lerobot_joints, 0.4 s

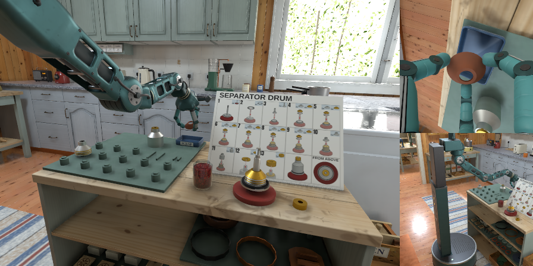R joints -1 46 55 -11 -42 -164, 763 -20 102, 36 0 -93, -92 18 -36, 52, tips 0 -35 152, 30 17 152, -30 17 152. Torso joints 628. Base. Camera -102 -421 340, 89 37 -28, 39 -92 3
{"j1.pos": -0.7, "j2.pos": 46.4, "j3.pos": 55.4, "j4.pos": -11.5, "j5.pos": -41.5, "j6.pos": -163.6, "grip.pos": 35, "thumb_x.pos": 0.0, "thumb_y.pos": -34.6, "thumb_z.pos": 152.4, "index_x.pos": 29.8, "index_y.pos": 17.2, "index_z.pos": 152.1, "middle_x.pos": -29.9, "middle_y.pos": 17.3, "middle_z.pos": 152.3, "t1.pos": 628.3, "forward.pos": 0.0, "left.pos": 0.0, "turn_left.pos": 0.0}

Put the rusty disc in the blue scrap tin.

{"j1.pos": -0.3, "j2.pos": 47.1, "j3.pos": 52.8, "j4.pos": -11.5, "j5.pos": -38.8, "j6.pos": -163.4, "grip.pos": 25, "thumb_x.pos": 0.0, "thumb_y.pos": -30.3, "thumb_z.pos": 151.5, "index_x.pos": 24.4, "index_y.pos": 13.5, "index_z.pos": 150.5, "middle_x.pos": -24.5, "middle_y.pos": 13.6, "middle_z.pos": 150.6, "t1.pos": 628.3, "forward.pos": 0.0, "left.pos": 0.0, "turn_left.pos": 0.0}
